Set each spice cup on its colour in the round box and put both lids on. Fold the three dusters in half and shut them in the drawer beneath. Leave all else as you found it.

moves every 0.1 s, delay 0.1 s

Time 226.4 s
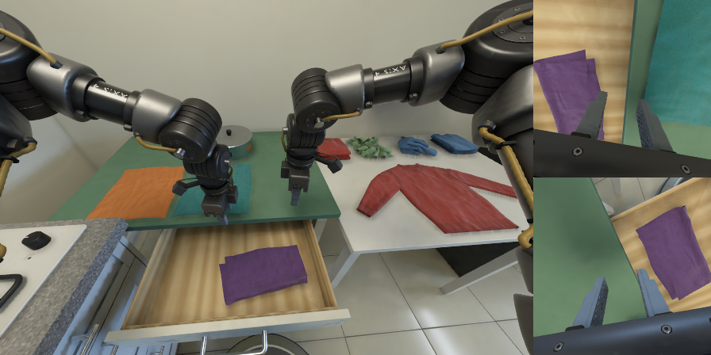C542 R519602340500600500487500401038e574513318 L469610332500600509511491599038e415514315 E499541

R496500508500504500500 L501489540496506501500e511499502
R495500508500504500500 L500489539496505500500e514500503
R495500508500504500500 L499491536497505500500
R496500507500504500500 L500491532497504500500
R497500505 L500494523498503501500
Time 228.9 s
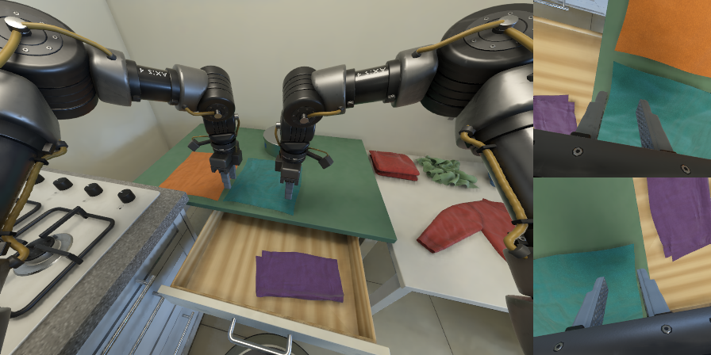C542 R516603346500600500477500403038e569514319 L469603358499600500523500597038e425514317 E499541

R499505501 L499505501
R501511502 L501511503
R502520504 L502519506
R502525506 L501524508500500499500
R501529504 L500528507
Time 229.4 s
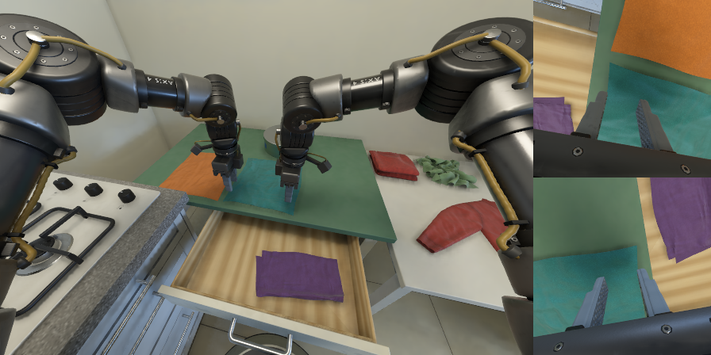C542 R517608347500600499477500403038e569517321 L470608359499600500523500597038e426517319 E499541

R501528502 L500527504
R500523501 L501522501
R500516500 L501515500
R500508499 L500507500
L499502499
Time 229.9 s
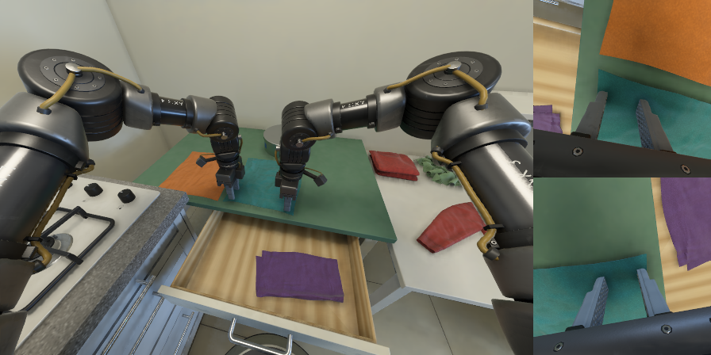C542 R517620348500600499477499403038e568526324 L470620361500600500522500597038e427526322 E499541

hold
hold
L501500500
R500501500 L501501500
R500502500 L500502500
R500503500 L500503500
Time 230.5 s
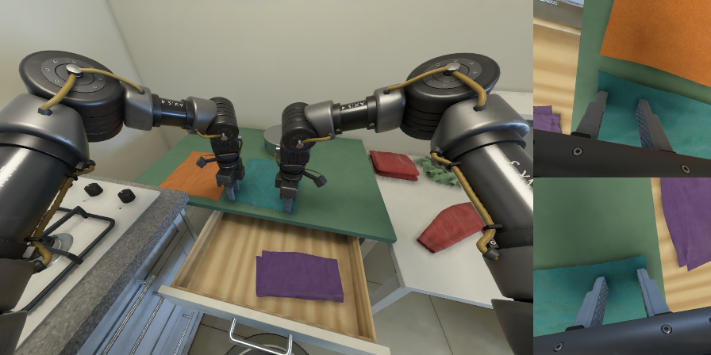C542 R517620348500600500477500403038e569527325 L470620361500600500522500597038e427526322 E499541

R500503500 L500503500
R500503500 L500503500
R500502500 L500503500
R500502500 L500503500
R500503500 L500503500
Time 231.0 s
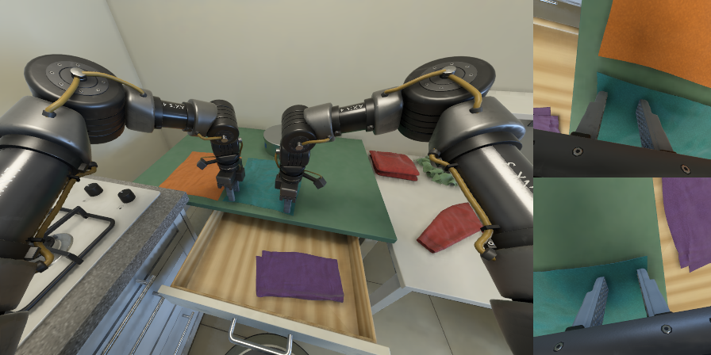C542 R517622348500600500477500403038e568528325 L470622361500600500522500597038e427527323 E499541

R500504500
hold
R500504500500500500500
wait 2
R500504500500500500493 L500503500500500500493
R500503500
hold
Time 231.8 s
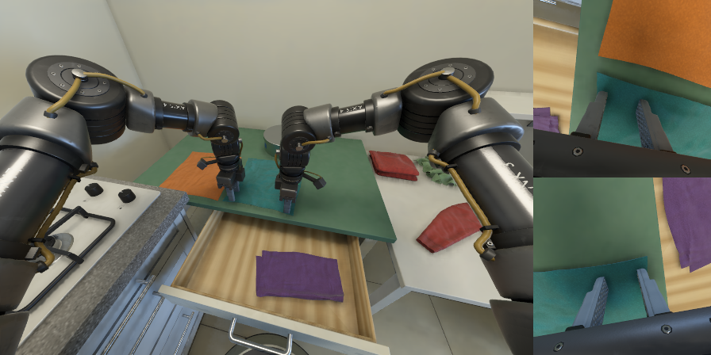C542 R517622348500600500477500403038e568528325 L470622361500600500522500597036e427527323 E499541

R501503500500500500497 L500503501500500500497
R501503501
hold
hold
hold
R501503501500500500493 L500503501500500500493
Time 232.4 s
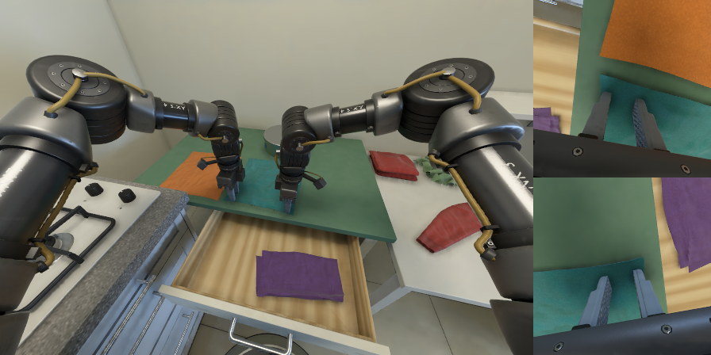C542 R517622348500600500477500403030e569528326 L470622361500600500523500597029e427527323 E499541

hold
R501504501500500500497
hold
hold
R501503501
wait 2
R501503501500500499493 L500503501500500500493
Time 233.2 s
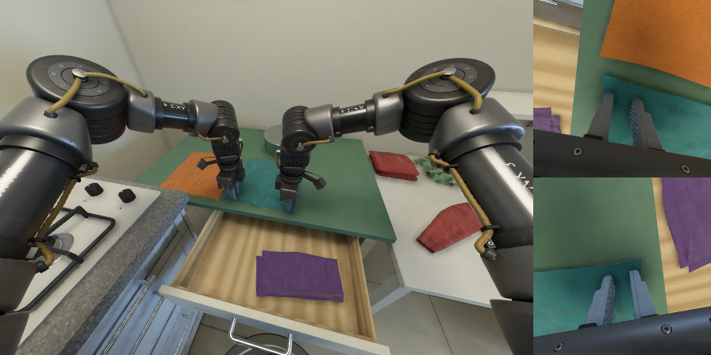C542 R517622348500600500477500403021e569528326 L470622361500600500523500597023e427527323 E499541

hold
R501504501500500500493
L500503501500500500497
hold
R500503500
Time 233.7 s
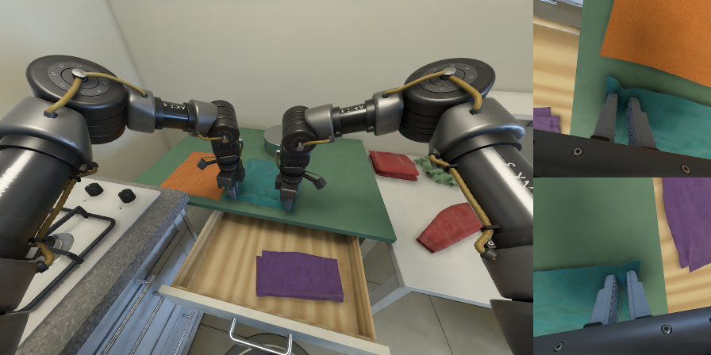C542 R517622348500600500477500403013e569528326 L470622361500600500522500597014e427527323 E499541

hold
R500501501 L500501501
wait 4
R500501500500500500495 L500501500500500500495
hold
R500502500500500500496 L500502501500500500495
R500503500500500500497 L500503501500500500497
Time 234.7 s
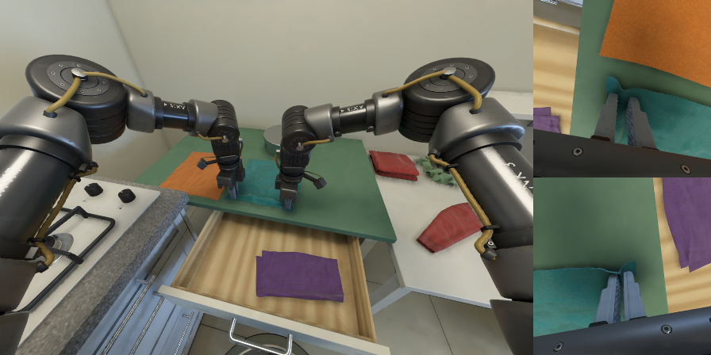C542 R517622348500600500477500403006e569528325 L470622361500600500522500597010e427527323 E499541

hold
L499503500500500500497
hold
hold
R500503501500500500497
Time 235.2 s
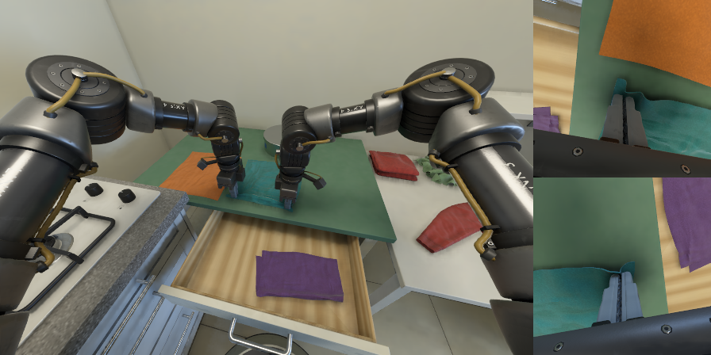C542 R517622348500600500477500403002e569528326 L470622361500600500522500597002e427527323 E499541

hold
L499503500500500500504
R500503501500500500504
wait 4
R501500501 L499499501
R501495502 L499495501499500501500
R501488503 L500488502
